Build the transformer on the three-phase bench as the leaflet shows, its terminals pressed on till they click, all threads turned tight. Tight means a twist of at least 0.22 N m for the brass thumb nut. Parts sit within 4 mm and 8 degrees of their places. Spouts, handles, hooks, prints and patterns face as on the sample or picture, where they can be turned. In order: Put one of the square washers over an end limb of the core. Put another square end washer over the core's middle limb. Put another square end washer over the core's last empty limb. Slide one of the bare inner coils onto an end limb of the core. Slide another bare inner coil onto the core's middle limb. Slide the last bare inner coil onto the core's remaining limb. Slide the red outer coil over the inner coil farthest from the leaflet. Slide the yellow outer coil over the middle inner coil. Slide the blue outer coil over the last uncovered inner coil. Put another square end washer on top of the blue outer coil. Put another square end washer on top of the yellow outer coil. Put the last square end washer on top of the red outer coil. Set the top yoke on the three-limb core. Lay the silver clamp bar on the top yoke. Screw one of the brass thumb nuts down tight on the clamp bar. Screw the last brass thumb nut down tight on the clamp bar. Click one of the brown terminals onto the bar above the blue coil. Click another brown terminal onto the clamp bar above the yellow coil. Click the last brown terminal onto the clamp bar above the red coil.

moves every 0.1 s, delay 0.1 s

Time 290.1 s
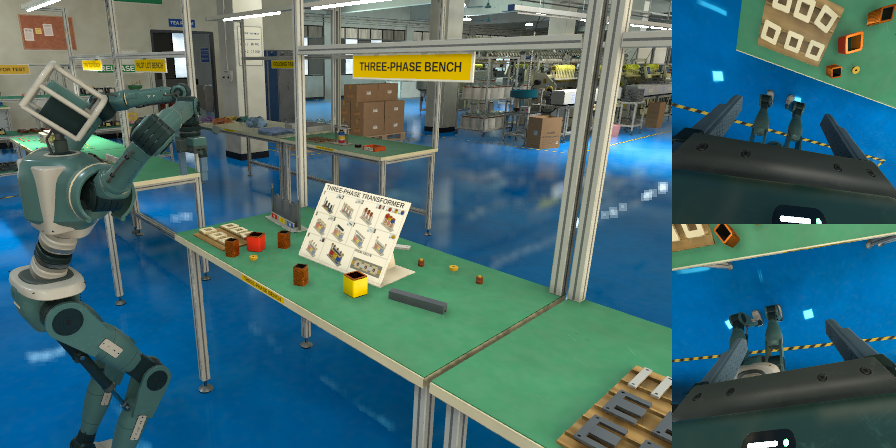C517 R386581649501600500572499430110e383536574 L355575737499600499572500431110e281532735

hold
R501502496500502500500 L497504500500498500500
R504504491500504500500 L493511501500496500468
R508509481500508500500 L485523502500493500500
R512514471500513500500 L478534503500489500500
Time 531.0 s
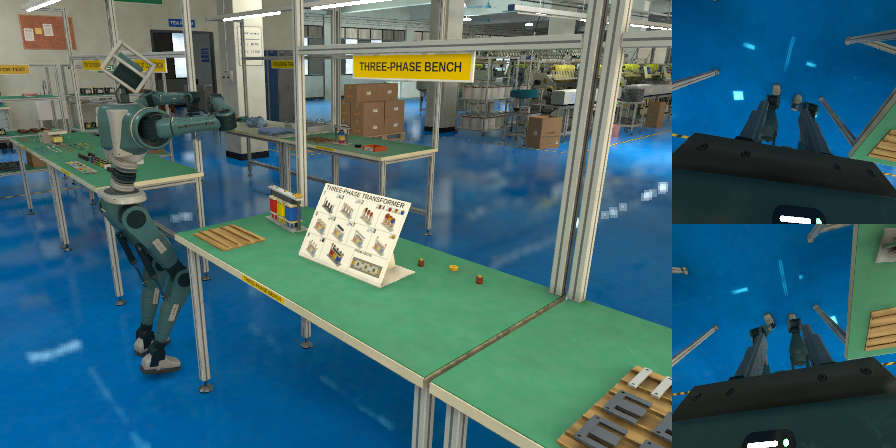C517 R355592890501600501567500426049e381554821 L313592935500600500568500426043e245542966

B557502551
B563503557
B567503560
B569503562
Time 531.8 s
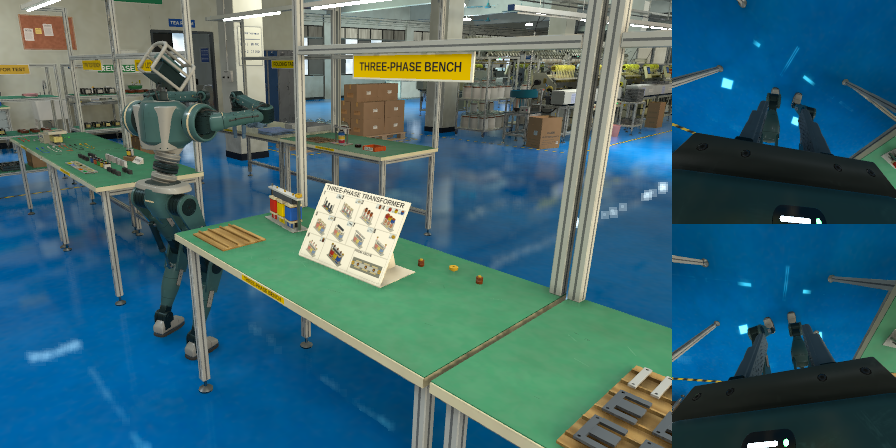C517 R368593959501600500587500451049e413554901 L313593989499600500587500451043e239542996

B548501544
B539501536
B529500526
B517500516
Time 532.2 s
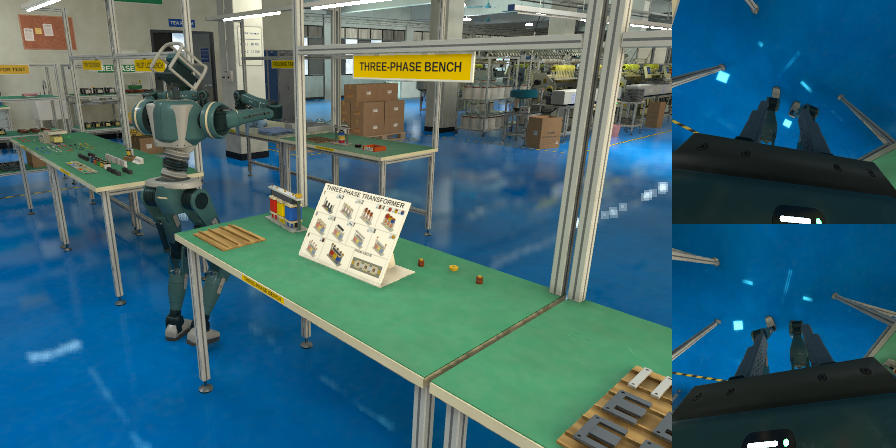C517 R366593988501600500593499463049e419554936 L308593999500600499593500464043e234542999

B507500506
B503499498
B507499491
B513498486
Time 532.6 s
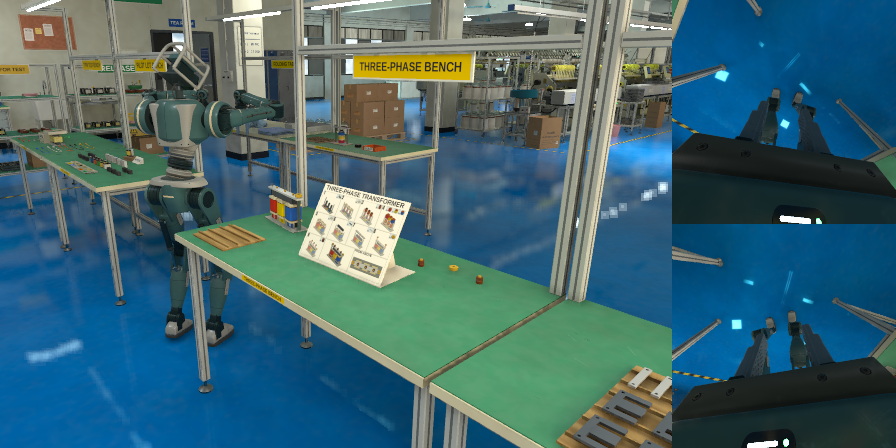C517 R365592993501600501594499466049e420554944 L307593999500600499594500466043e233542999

B520497482
B525496478
B530496473
B534495468
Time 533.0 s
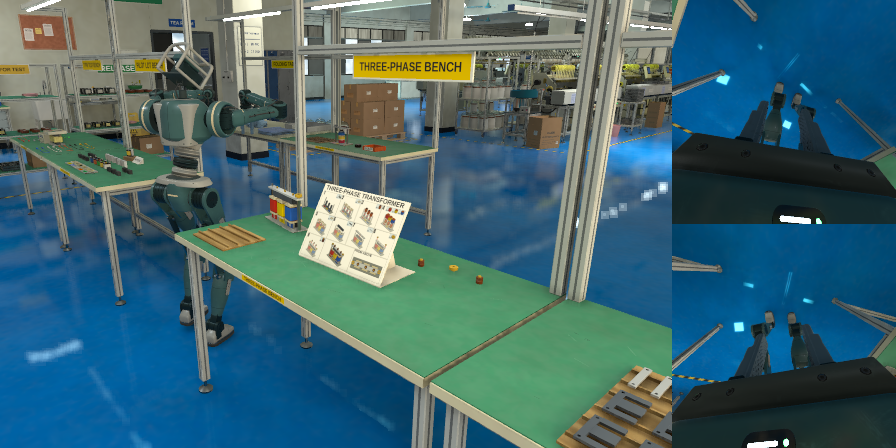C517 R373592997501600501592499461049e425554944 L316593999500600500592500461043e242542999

B539494463
B543493459
B547493454
B551492450
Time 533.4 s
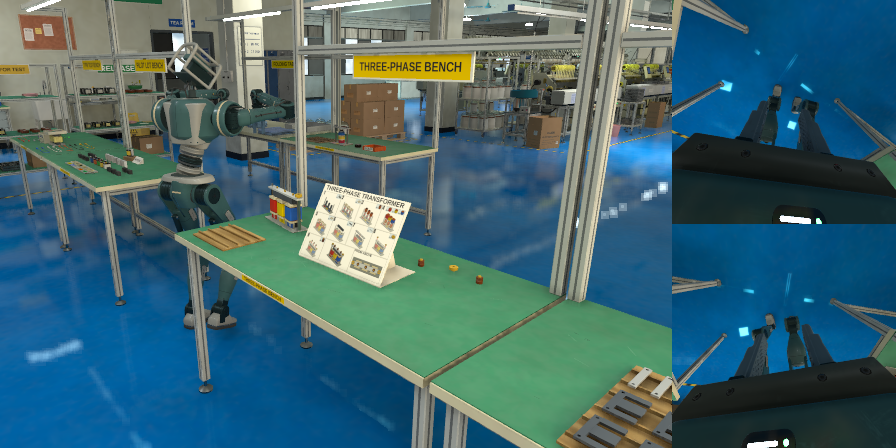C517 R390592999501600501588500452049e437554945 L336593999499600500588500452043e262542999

B555491447
B559489444
B562489440
B565488437
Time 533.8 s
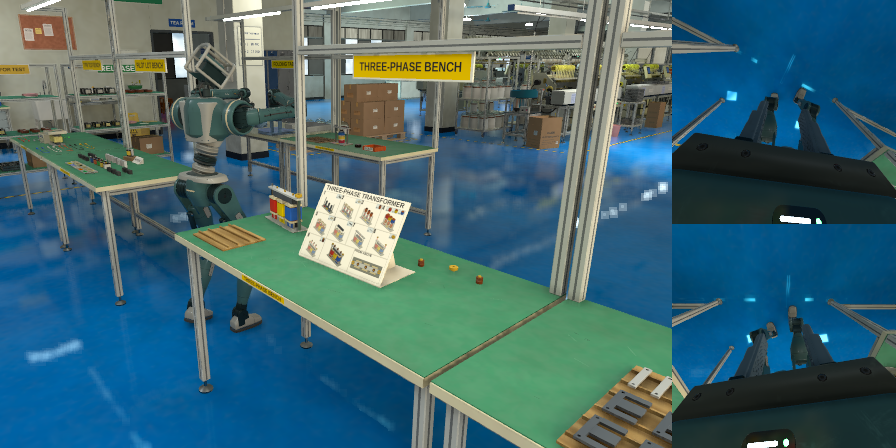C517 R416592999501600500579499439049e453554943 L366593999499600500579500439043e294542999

B567488435
B570487433
B572487431
B574486429
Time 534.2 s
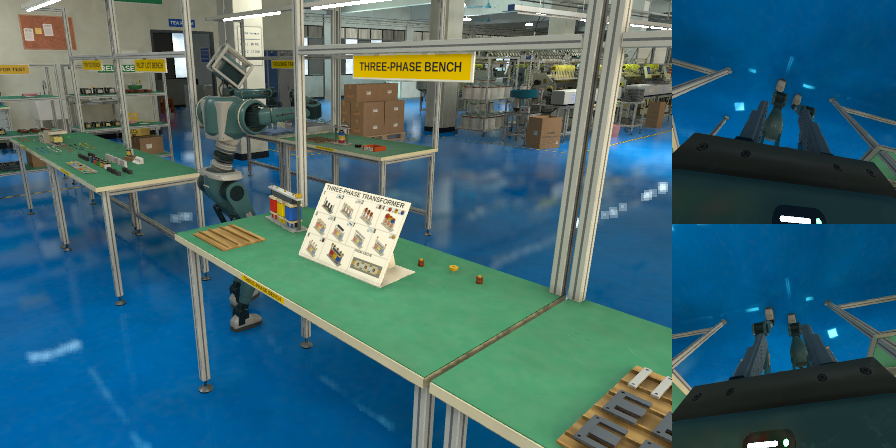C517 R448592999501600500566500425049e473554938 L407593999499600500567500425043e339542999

B575486427
B576486427
B576485426
B576485426
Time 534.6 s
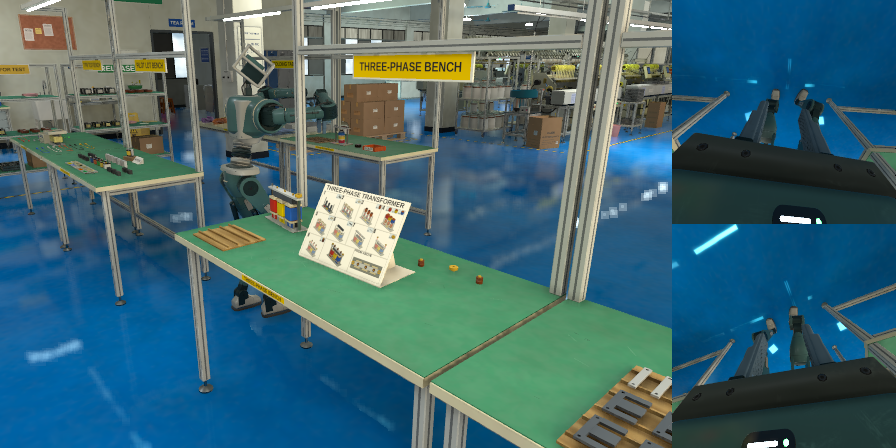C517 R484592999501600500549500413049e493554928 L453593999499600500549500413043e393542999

B576485426
B576486427
B575486428
B574486429
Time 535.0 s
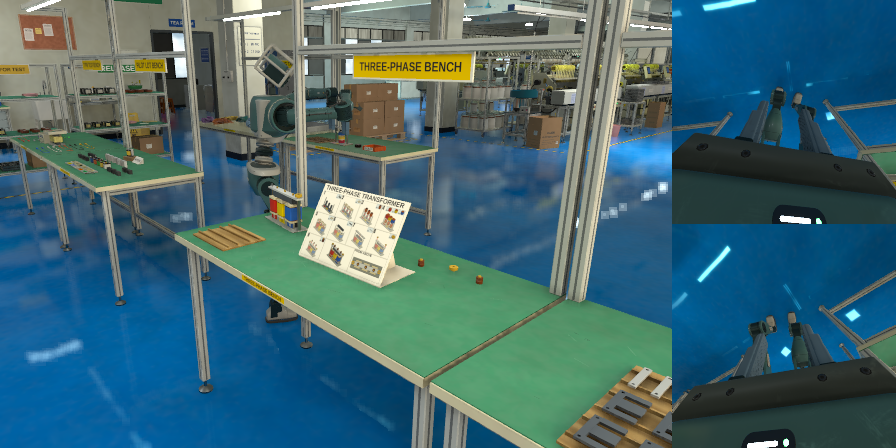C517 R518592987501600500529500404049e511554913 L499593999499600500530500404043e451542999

B573486430
B570487432
B567488434
B565489436
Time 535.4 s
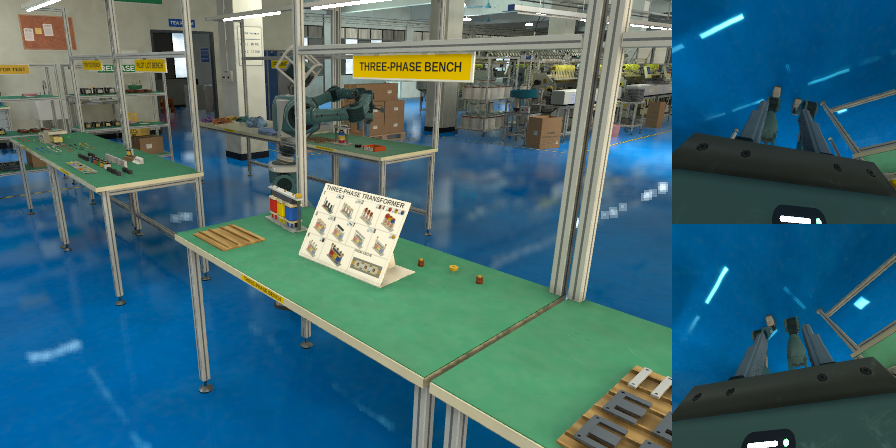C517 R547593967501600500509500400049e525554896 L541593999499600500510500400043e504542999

B563489440
B560490443
B556490446
B552491450
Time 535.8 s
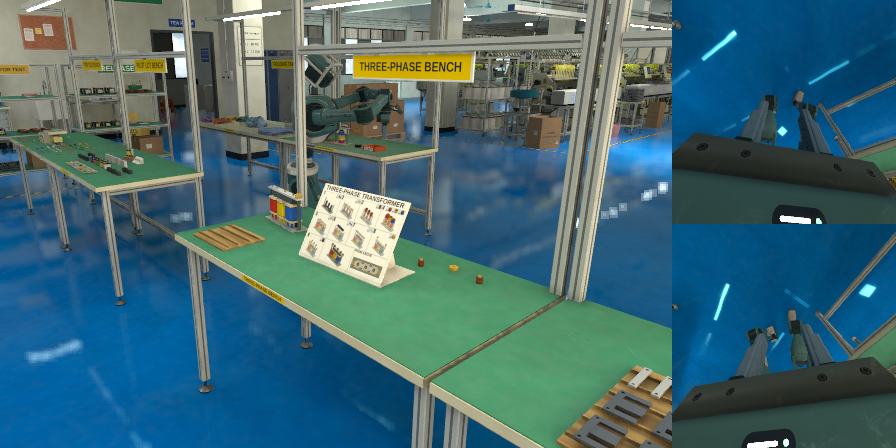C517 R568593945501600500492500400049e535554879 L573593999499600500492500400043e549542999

B548492454
B544493458
B540494462
B535495466
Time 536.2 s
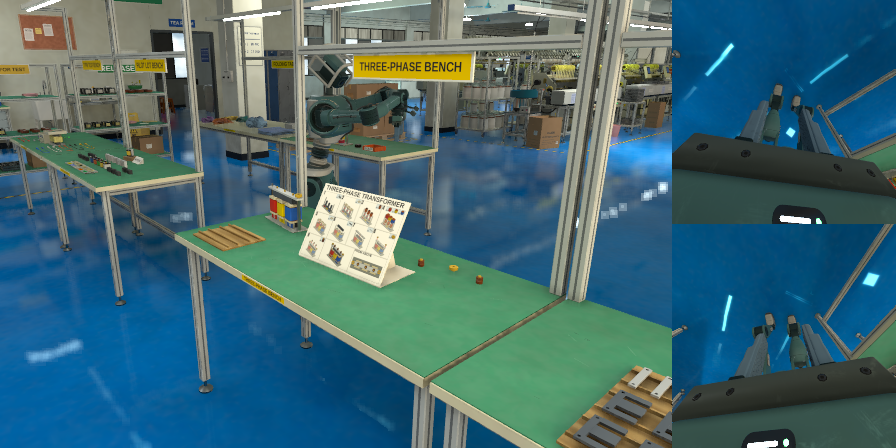C517 R582593925501600499478500402049e539554865 L595593985499600501478500402043e581542999

B530496470
B525496475
B520497481
B515498486
